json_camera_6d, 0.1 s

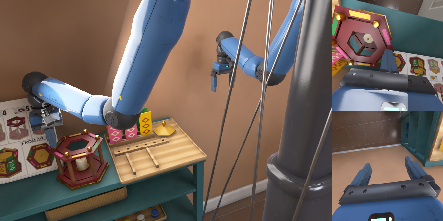R 271 -114 1258, 5 89 44, -91 23 -36, 94. L -395 111 918, 2 87 49, -93 20 -32, 0. Base. Camera 1450, -5 -89 -44
{"right": {"position": [0.271, -0.114, 1.258], "rotation": [0.422, 0.384, -0.821, -0.905, 0.228, -0.359], "gripper": 0.094}, "left": {"position": [-0.395, 0.111, 0.918], "rotation": [0.377, 0.442, -0.814, -0.926, 0.203, -0.318], "gripper": 0.000}, "base": [0.000, 0.000, 0.000]}

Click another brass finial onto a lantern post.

{"right": {"position": [0.270, -0.114, 1.259], "rotation": [0.422, 0.383, -0.822, -0.905, 0.229, -0.358], "gripper": 0.094}, "left": {"position": [-0.393, 0.128, 0.926], "rotation": [0.377, 0.438, -0.816, -0.926, 0.210, -0.315], "gripper": 0.000}, "base": [0.000, 0.000, 0.000]}
